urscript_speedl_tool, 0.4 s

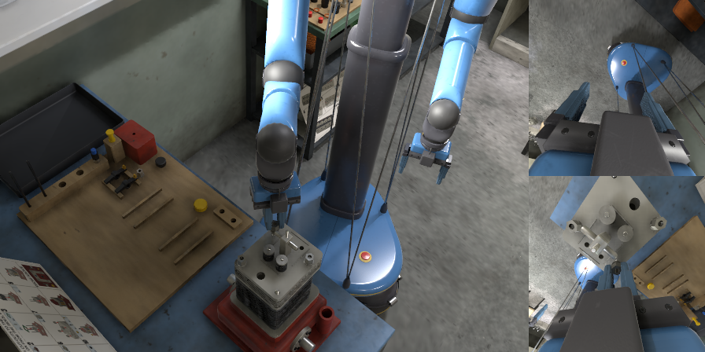R 40 957 649, 2 100 -10, -98 0 -19, 16. L 454 1148 944, 0 100 0, -94 0 35, 94. Base. Camera 2040, 2 78 63, 100 -2 0

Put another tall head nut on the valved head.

speedl(in_tool([-0.002, 0.001, 0.021, 0.00, 0.00, 0.00]), a=5) # right
rq_move(227) # right
speedl(in_tool([0.000, 0.000, 0.000, 0.00, 0.00, 0.00]), a=5) # left
rq_move(0) # left
set_base([0.000, 0.000, 0.000])
